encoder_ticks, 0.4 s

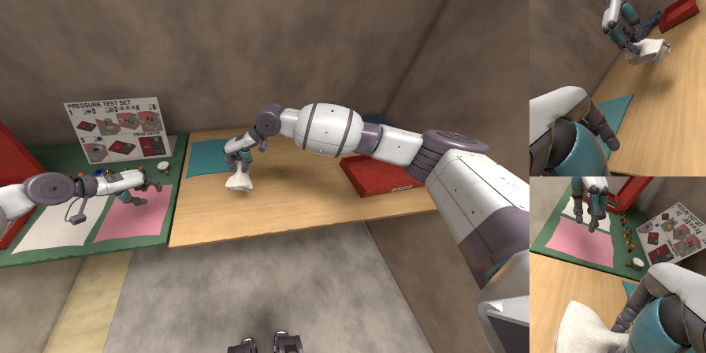R joints 83 36 -80 101 80 -53 -7, 650 38 164, -6 4 -100, 35 94 1, 5, tips 18 38 153, 24 71 155, 9 56 78. L joints 81 84 -90 114 103 -22 -40, 577 368 142, 21 -11 -97, -62 76 -21, 25, tips 21 -27 153, 22 -90 155, 9 -54 93. Torso joints 529. Base. Camera 154 -9 700, 64 -7 -77, -12 -99 0
2997,2461,1137,3201,2962,1446,1964,5,18,38,153,24,71,155,9,56,78,2969,3004,1019,3347,3225,1800,1591,25,21,-27,153,22,-90,155,9,-54,93,529,0,0,2048

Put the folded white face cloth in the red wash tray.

2985,2568,1154,3261,2929,1455,2029,0,23,51,149,27,58,151,9,55,79,2970,3004,1020,3348,3223,1799,1594,25,21,-27,153,22,-90,154,9,-54,92,528,0,0,2048
